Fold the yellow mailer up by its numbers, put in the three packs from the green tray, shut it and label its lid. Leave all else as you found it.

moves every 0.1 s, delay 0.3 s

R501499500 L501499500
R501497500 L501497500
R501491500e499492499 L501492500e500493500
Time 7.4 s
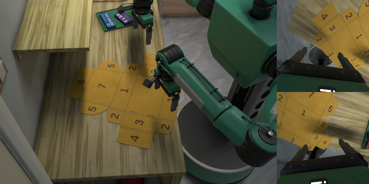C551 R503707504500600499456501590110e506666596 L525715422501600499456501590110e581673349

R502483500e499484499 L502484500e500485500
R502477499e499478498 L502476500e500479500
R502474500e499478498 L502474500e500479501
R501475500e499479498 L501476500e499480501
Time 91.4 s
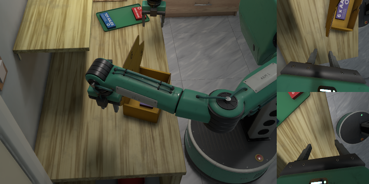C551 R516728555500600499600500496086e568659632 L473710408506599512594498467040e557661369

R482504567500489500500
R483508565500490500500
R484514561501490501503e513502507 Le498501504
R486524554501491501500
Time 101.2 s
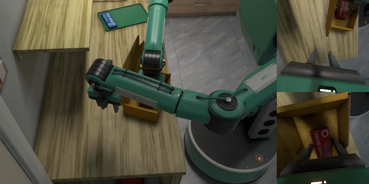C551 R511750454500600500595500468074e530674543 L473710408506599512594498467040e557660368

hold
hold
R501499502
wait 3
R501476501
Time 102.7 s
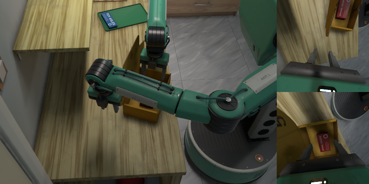C551 R517727469500600500595500468074e529661561 L473710408506599512594498467040e557660368

R519499564500498499500
R508500562500496499500
R497502560500494500500
R483503558501492500500e524499547
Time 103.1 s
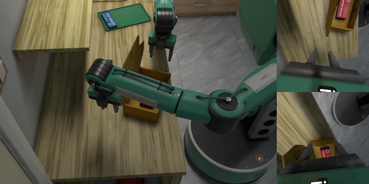C551 R525725495500600499595500469074e534658587 L473710408506599512594498467040e557660368

R473504557501489499503
R466504557501488500500
R464506558501487500500
R463505558501487500500
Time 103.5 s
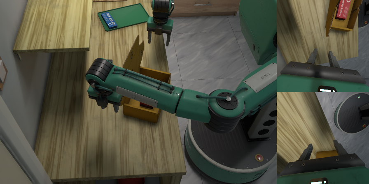C551 R519726519500600499598500480077e545658608 L473710408506599512594498467040e557660368

R463505557500487500500
R463504557500487500500e517501519
R464504557500486500503
R463504556501486501500
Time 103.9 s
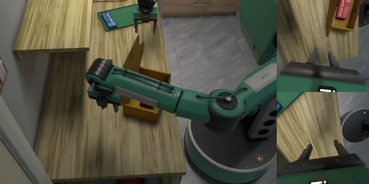C551 R506729540500600499600500497077e553659618 L473710408506599512594498467040e557660368

R463505555501487501500
R462506555501487500500
R461509553500488500500
R457515545500489501500
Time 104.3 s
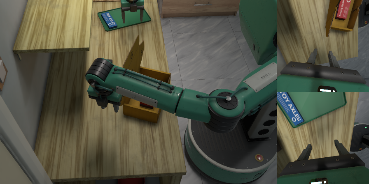C551 R490731564500600499599500516080e559660625 L473710408506599512594498467040e557660368

R454522537501490501500
R451527528501492500500
R454528521501494500500
R470520511
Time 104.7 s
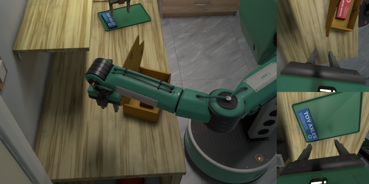C551 R470737588500600499594500534080e556665621 L473710409506599512594498467040e557660368

R487508504
R497500500500499502500
hold
hold
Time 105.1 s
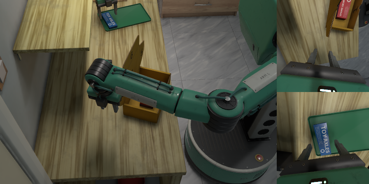C551 R457746594501600499592499539080e547671610 L473710408506599512594498467040e557660368

hold
hold
hold
R502498498
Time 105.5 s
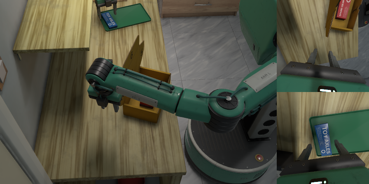C551 R456746594500600499592501540080e547671610 L473710408506599512594498467040e557660368

hold
hold
R501499499
hold
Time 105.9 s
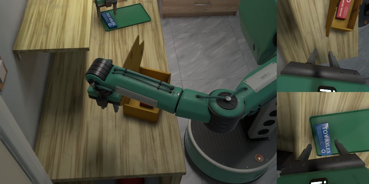C551 R456746594500600499592501540080e547671610 L473710408506599512594498467040e557660368

hold
R505504501500500500484
R507510502500500500480
R506516502
R503517500500500500495
R502511499
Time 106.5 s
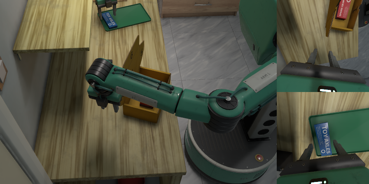C551 R458748594500600499592500540060e548672611 L473710408506599512594498467040e557660368

R501503499
hold
R502499500
hold
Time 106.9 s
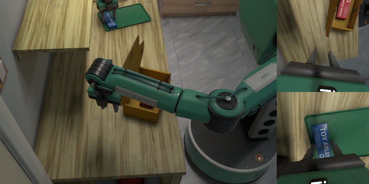C551 R458753594500600499592500540055e548674610 L473710408506599512594498467040e557660368

hold
R501499499500500501497
hold
R501498500500500500497
hold
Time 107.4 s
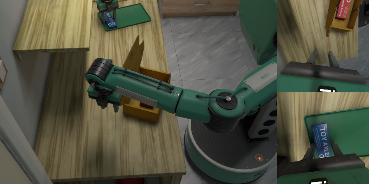C551 R458753594500600499592500540053e548674611 L473710408506599512594498467040e557660368

R501498500500500500497
Re498498496
hold
hold
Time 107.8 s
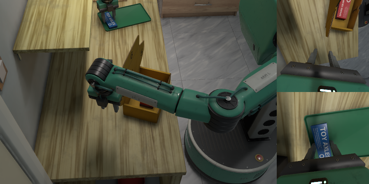C551 R458753594500600499592501540049e548674611 L473710408506599512594498467040e557660368

R501499499
hold
hold
hold
R504483498500501500500
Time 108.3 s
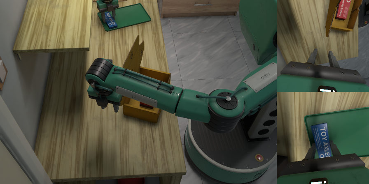C551 R458753594500600499592501540048e548674610 L473710408506599512594498467040e557660368

R509467495
R521456488500503501500
R533456479500505500500
R539462471500507500500
R539471465500508500500
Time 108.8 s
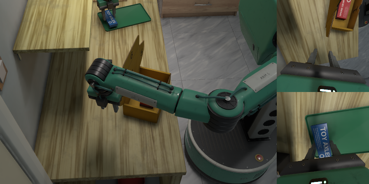C551 R459747593500600499592501539048e549670613 L473710408506599512594498467040e557660368

R540481457500510500500
R540487449499512500500e503492502 Le497502503
R540492445499512499500e497494497
R540495445499513499500e493496493 Le499500503
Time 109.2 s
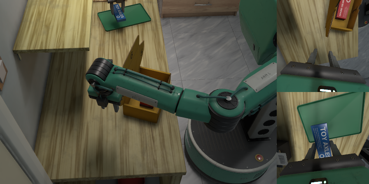C551 R476731580499600500596501529048e559661624 L473710408506599512594498467040e557660368

R540496444500513500500e490498490
R540496444500513500500e487498486 Le497503503
R539495444499512499500e483497481
R540497445499512499500e482498479
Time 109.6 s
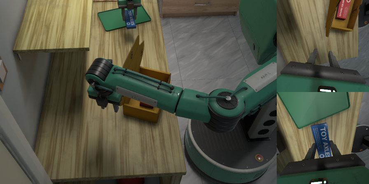C551 R492728558499600499599501511048e557659623 L473710408506599512594498467040e557660368

R539496445499513500500
R539496446500513500500
R538495446500512500500
R537496445499512500500
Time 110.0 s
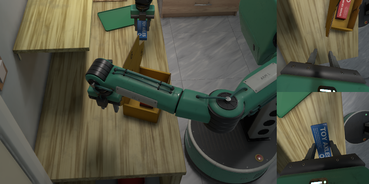C551 R506727537499600499600501495048e552658618 L473710408506599512594498467040e557661368

R529497445499510499500e475499456
R518498446499508499500e476498452
R505498444500506500500
R494500443
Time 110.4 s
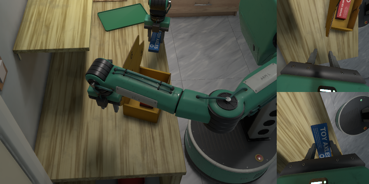C551 R521726514499600500597501477048e543658604 L473710408506599512594498467040e557661368

R485500440499501500500
R480502439
R478503440
R478506441
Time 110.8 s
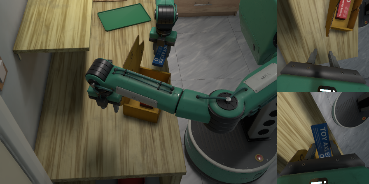C551 R523726487500600500595500469048e531658576 L473710408506599512594498467040e557660368

R481513450
R485518462500500501500
R491513480
R496504494
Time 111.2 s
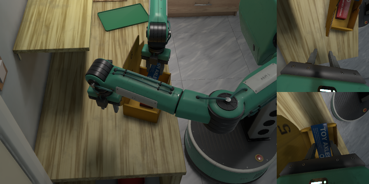C551 R515727465500600500595500468048e529660556 L473710408506599512594498467040e557660368

hold
R500499502
R501501501
R501510501
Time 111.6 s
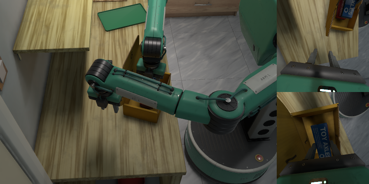C551 R511733454500600500595500468048e529664545 L473710408506599512594498467040e557660368

R502520501
R502526501
R502525501
R502517501
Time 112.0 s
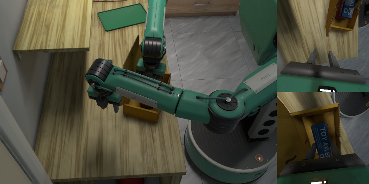C551 R511736454500600500595500468048e529667544 L473710408506599512594498467040e557660368

R501509501500500500514
R501502501
hold
R501499501
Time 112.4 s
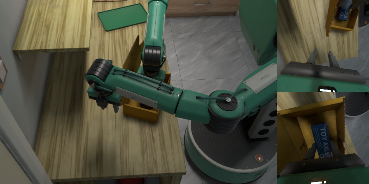C551 R511745454500600500595500468048e529671544 L473710408506599512594498467040e557660368

hold
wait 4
R501499503
hold
hold
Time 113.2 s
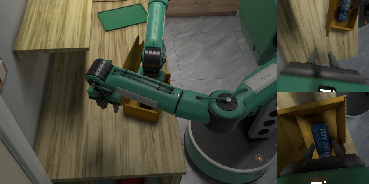C551 R511745454500600500595500468062e529671543 L473710408506599512594498467040e557660368

hold
R501485501
R502470503500500500497
R507460515e497474516
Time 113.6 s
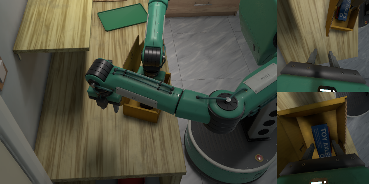C551 R511745454500600500595500468062e529671544 L473710408506599512594498467040e557660368

R515459529500500500497e498474531 Le498500503
R519464545e500479546 Le497498503
R520471555500500499497e503482556
R521479563
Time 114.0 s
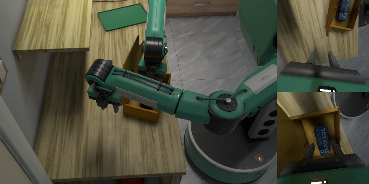C551 R513734458499600500595501468056e529665547 L473711408506599512594498467040e557661368

R521481565500501499497
R519481565
R515480563501500500497
R504479559
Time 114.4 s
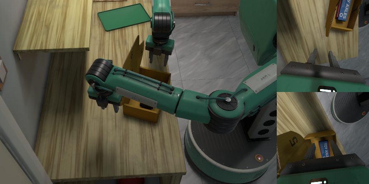C551 R523721484500600499595500468050e532655576 L473710408506599512594498467040e557660368

R493480552501500499497
R483483540
R476487527500500499497
R467493512500500499500e501496501
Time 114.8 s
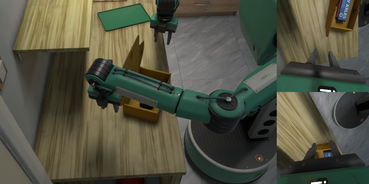C551 R525713508500600500595500468044e541652600 L473710408506599512594498467040e557660368

R463498502500500499500e494498489
R473500498e493502488
R488500499
R498499500
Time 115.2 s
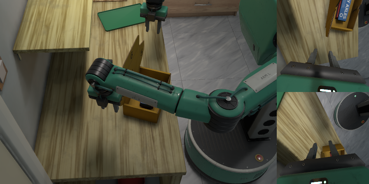C551 R514710515501600499595499468041e543651604 L473710408506599512594498467040e557660368

R501499500
R501499500500500500500
hold
R500500498500500500495 L502499502500500500496
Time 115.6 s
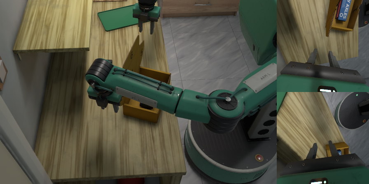C551 R508710515501600499595498468041e542651602 L473710408506599512594498467040e557660368

R498500487 L507499513
R495499474500499500491 L512499525500500500491
R493499468 L514499532
R492499467500499500486 L513499532500500500485e496498506
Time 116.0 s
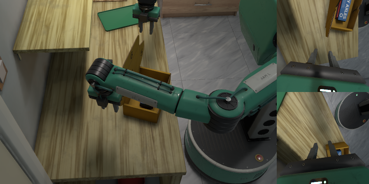C551 R508710514502600499595498468036e542651601 L473710409506599512594498467036e557660368

R492499468 L513498533
R492499470499499501486 L512498531500500500486
R495500482 L508498521
R499500489499502501500 L506499514501499500500
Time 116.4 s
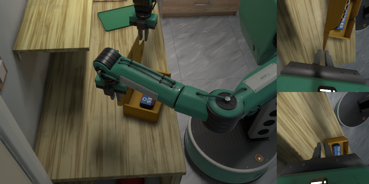C551 R504710499502600499595498469014e535651586 L479710423506599511594498467014e556660369

R503499489499511501500 L508499516501490501500
R506499487499522502500e497496489 L512499515502480501500
R508499485499527502500e498494491 L514499515502474501500
R508499485498528502500 L514499515502474501500
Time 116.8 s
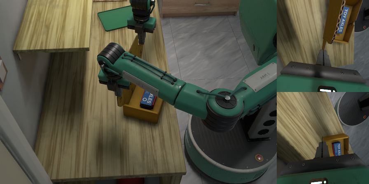C551 R503710496502600501593498463002e534651583 L481710424504599510597499475002e557660368

R506499485498528502500 L513499516502474500500
R504499485498528501500 L512498516502474500500e503497497
R504499485497527501500 L512498516502475500500
R505499486497526501500 L512498516502475500500
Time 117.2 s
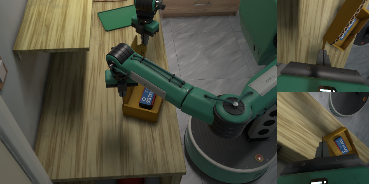C551 R506710494500600502569501428002e534648582 L485710425497599511599501516002e561660363

R504499486498525501500 L511498515502475499500
R503499487498526501500e497496489 L511498514502475499500
R502499488498526501500 L510498514502475499500
R502499489498527501500 L508498513502474500500
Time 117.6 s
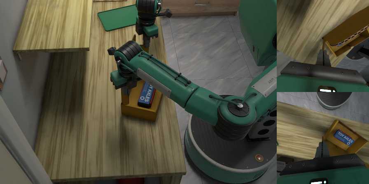C551 R508710491501600501538501408002e533648580 L488710427493599509586501550002e563659362

R501499490499527501500 L507499513502473500500
R500499490499527501500 L506498511501473500500
R499499491499528501500 L505498510501473500500
R501499493500527502500 L506498508501474501500e497496504
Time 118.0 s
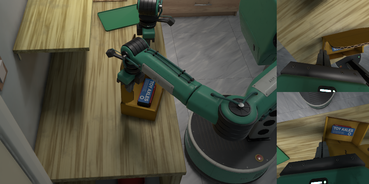C551 R508710486500600500494500400002e532646575 L491710431490599507556500583002e563658361

R508502495502517509500e500490490 L510501503504483507500
R516505496505507516500 L516504496506493515500
R520506495507500520500 L519506491506499520500
R520508496508498520500 L519508490506502520500
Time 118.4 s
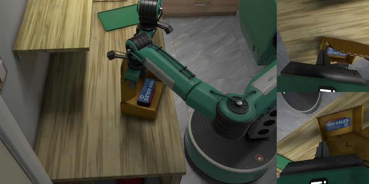C551 R508710482498600500462499408002e532646573 L493711434486599504527500596002e562657362

R519510497508497520500 L516511491506503520500
R517512498508497519500 L515513492505503520500
R516513498508497519500 L515514492505503520500
R515512499507498518520 L514513493505503519500
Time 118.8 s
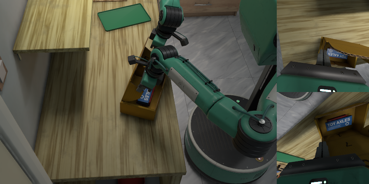C551 R516714480467594511464498407002e532637563 L501714431456589515529498596002e578662347

R511508500505499512500 L510509496503502512500
R508501500502500506500 L505505498502500506500
R516487498e504489488 L502502500501500502500
R526475497 L502502500501500502500
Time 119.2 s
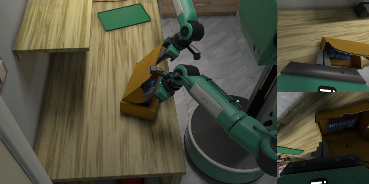C551 R522719478446582518468500405002e532635550 L507720429437574522533500594002e591669339

R528480513 L504504498501499506500
R522496533 L506507498503500510500
R517507537499500497500 L507512499505500514500
R515511528498500494500 L509516499506500517500
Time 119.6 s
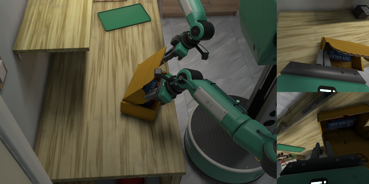C551 R530713479444581519467500405022e534630548 L507721428433571523532500595002e594671338

R512511518498500493500 L510520498506500519500
R507509512498500494503 L510520498507501520500
R502509510498500495500 L508519499506501519500
R498509510497500495504 L506517499505501516500
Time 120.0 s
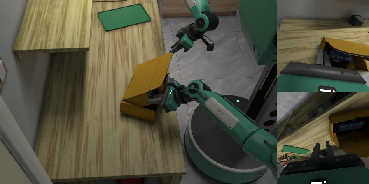C551 R536717491449585517468499405022e533632560 L510727427418551527532500595002e604680336

R492510509497500494500 L504512501504501511500
R487511508496500492507 L502507501503500507500
R482513507494499491500e503513530 L501500501501500502500
R478515508493499490503e504515532 L500494501499500497500e494491499
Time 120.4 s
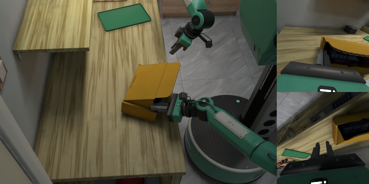C551 R535721494456589513468498405022e533636569 L512735427409529531533500595002e612691336

R475516508493499490500 L497486501496500489500
R474516507493499489503 L494479502495499484500
R475516508493499489500 L493476503494499481500
R475515508493499490503 L492475504493500480500
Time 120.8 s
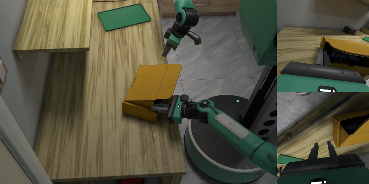C551 R528726497468595506468495405032e534640578 L512734427410531531533499594002e611691336

R476516507493499490500 L491476504493500480500
R475515507492499490500 L490478505494500481500
R475515506490499492500 L491483504495500484500
R476514505489499494500 L492486504496500489520
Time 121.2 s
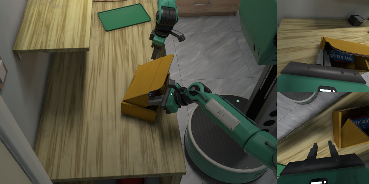C551 R515734500485599494468490406038e536651591 L509724428427563526533500594002e599675337

R480512503488499496500 L496491502497501494500
R483508501488499498503 L500492500498502498500
R486506497489499499500 L511483496e507490496
R486504493490499500500e502512504 L525471493499502502519
